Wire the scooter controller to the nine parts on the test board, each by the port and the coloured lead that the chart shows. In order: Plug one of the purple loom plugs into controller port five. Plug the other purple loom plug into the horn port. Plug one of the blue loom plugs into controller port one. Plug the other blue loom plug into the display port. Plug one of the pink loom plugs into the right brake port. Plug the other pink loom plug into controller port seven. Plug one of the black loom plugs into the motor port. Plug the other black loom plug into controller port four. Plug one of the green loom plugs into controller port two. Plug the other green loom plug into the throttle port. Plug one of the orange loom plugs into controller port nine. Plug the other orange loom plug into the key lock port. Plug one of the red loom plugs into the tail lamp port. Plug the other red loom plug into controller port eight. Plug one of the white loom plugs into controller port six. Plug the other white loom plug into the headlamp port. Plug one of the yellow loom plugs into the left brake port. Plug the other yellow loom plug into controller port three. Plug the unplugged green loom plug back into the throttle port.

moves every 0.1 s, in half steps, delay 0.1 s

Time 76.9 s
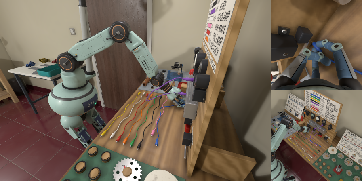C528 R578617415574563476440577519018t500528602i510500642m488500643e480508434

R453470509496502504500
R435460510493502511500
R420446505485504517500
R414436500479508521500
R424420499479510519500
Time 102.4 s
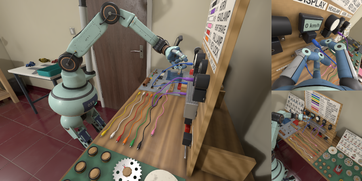C528 R562543404537518409408518466029t500528603i517509646m483510646e466485450

Ri482490490m518490490
Ri482490490m518490490
Ri483491489m517490489
Ri483492488m517492488
Ri482494488
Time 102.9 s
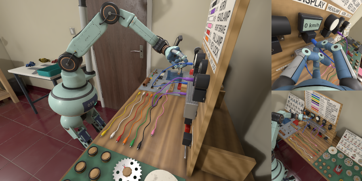C528 R562543404537518409408518466015t500528603i509502643m492502643e466485450

Rt500500499m517495488
Rt500500498i482497488
hold
hold
hold
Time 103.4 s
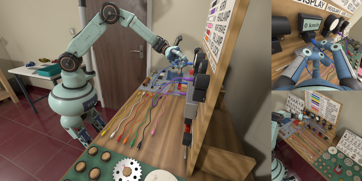C528 R562543404537518409408518466015t500528601i509500642m491501642e466485450

hold
R508502495
R514504493
R519504491
R523504490
R525504490
R522502493
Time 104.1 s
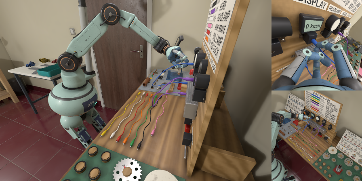C528 R563543403536518409407518467015t500528601i508503642m491504643e468487449

R522502493
R520500493
R518500493500496498500t500500501
R511502491
R499504492t500500502
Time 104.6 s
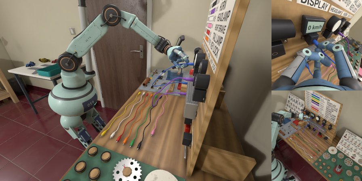C528 R564543404536518409407518467019t500528601i508507643m491508643e468488450

R488504495500498500500
R490504499
R496502500
hold
hold
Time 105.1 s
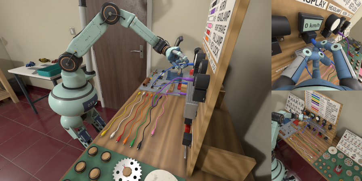C528 R563544403538518409408519466014t500528603i508500642m491501642e467486449

Rt500500498i508505499m492505499
R498500502
Rt500500499i508505499
Rt500500501i511507503m489507503
Ri505505505m496505505
Ri500503504m500503504
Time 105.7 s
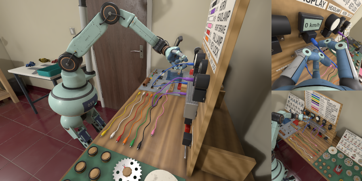C528 R562544403538518409408519466026t500528601i516505641m483506641e466485449

Ri497502503m503501503
Ri497501502
hold
hold
R485498517
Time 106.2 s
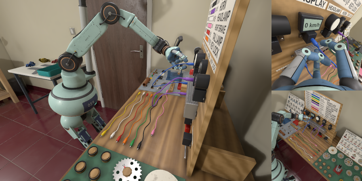C528 R562544403538518409408519466029t500528602i517510646m483509646e466485449

R468494534
R443494546
R419498550500502498500
R397502547503510492500
R383508546507520483500
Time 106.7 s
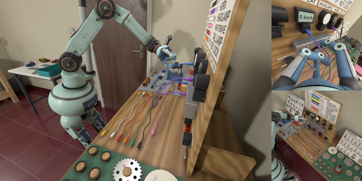C528 R548543414537517409408520466029t500528602i517509646m483509646e460479453

R382512538512532471500
R388514530514542463500
R393518519515546461500
R397524513517548457500
R402532501517548455500
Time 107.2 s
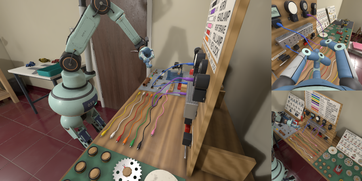C528 R516547422514521403414551499029t500528602i517510646m483509646e452473458

R409540488515548457500
R420554471517550457500
R435566456517550457500
R452574445517548457500
R464580440517546457500
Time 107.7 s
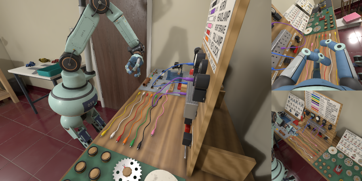C528 R494561416484535408450578538029t500528602i517510646m483509646e452472455

R472582440517546457500
R478584439517546457500
R484584439517544457500
R486588437517542457500
R497594432516536463500
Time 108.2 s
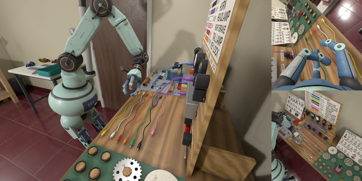C528 R487586399467558425505580560029t500528602i517510646m483509646e458477444

R513594425512528469500
R541576425507516481500
R567554429503506492500
R588532434
R598512443500498498500
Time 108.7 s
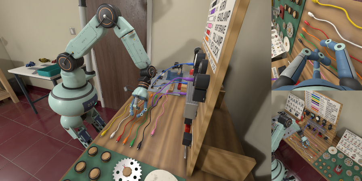C528 R497606379466569437532572561029t500528602i517510646m483509646e468490429

R597500453
R588494462
R570494471
R549498481
R527500490
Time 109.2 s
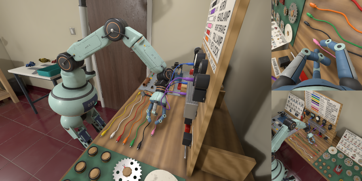C528 R519607368466570437532572562029t500528602i517510646m483509646e476504424

hold
hold
hold
hold
R491506485500498500500
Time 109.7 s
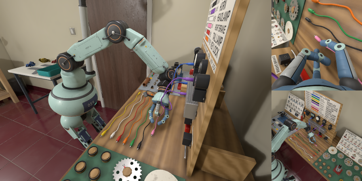C528 R521607367467569436532572562029t500528602i517510646m483509646e477507423

R482514469500494500500
R482522467500494500500
R484528475500494500500
R493526484
R498524494
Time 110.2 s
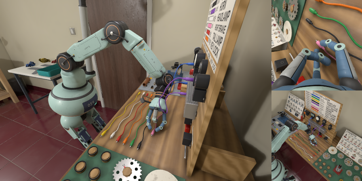C528 R517612361470569435529572563029t500528602i517510646m483509646e477507420

R500522500
R500516502
R500510502i500502501m500501501
Ri500505502m500504502
Ri500509503m500508503
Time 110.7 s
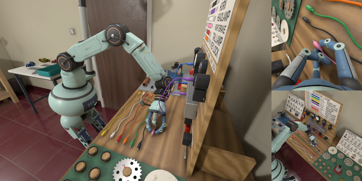C528 R517615361470569434529572563026t500528602i516506645m483506645e478510420

Ri500512504m500511504
R498508498i488502500m512501500
Ri480494489m520494489
Ri481494489m519494489
Ri486498492m514498492
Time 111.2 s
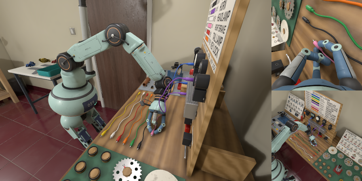C528 R517616361470569434529572563019t500528602i511504645m488504646e478510420

Ri487502494m513501494
hold
hold
hold
hold
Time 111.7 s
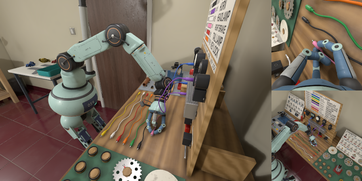C528 R517616360470569435529572563019t500528602i512503644m488503644e478510419

hold
Rt500500498i482493488m518493488
Rt500500499
hold
Rt500500501i482497490m518497490
Ri483499491m518499491
Rt500500501
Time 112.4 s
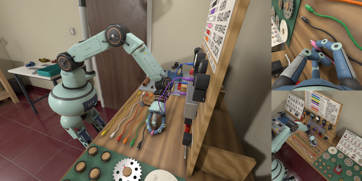C528 R517616361470569435529572563018t500528602i511499642m488500643e478510419

hold
hold
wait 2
R495488508
R485476517
R462472529
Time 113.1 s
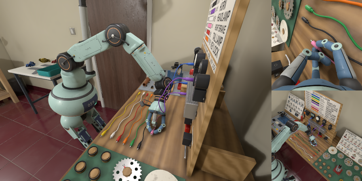C528 R516615361470569435529572563018t500528602i511500642m489500643e477509420

R436476534502500502500
R412482538504498504500
R398490539507494510500
R396494535517480513500
R402494529525468514500
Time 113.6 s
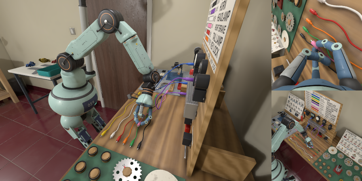C528 R498610371470570435525571566018t500528602i511500642m489500643e470494424

R417492514529466510500
R442490496528468502500
R484486473525464490500
R527482454523462480500
R556480446522454476500
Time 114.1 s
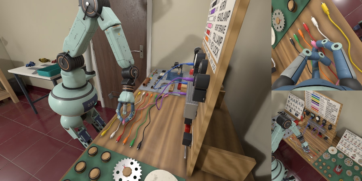C528 R481608372487583446498554584018t500528602i511500642m489500643e454478421

R570480445520446475500
R575482447516440473500
R575482451510438473500
R573482453506440476500
R569482455504444478500
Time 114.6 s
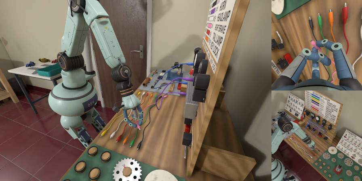C528 R500604358530589466465544583018t500528602i511500642m489500643e445475411

R569480449502442476500
R570478443498440474500
R572480441492450476500
R572482441489464479500
R565488453491478485500
